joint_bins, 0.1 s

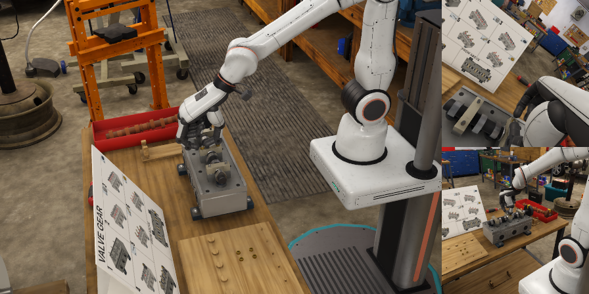R joints 3 -7 127 -8 28 -5, 563 -7 150, -1 0 -100, 100 -7 -1, 1, tips 24 50 154, 26 83 157, 9 62 105, -14 57 94, -30 56 84. Torso joints 472. Base. Camera 758 1172 958, -17 -81 -56, -97 24 -5

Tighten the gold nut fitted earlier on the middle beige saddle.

126 128 127 114 130 147 0 128 128 128 128 128 128 128 128 128 128 128 128 128 128 128 128 128 128 128
